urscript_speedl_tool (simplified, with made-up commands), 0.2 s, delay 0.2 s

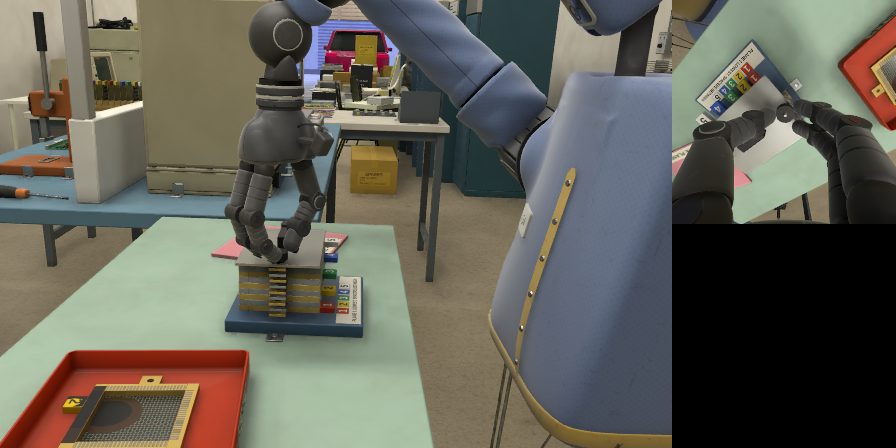R -69 254 752, -1 100 0, -71 -1 -70, 22, tips 0 -22 175, 15 21 177, -15 22 177. Base. Camera 379, 1 29 96, 100 -3 0

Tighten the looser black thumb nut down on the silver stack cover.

speedl(in_tool([-0.001, 0.001, -0.009, -0.01, 0.00, -1.64]), a=5)
rq_move(211)
set_thumb([0.000, -0.006, 0.001])
set_index([0.000, 0.003, 0.005])
set_middle([0.000, 0.006, 0.003])
set_base([0.000, 0.000, 0.00])
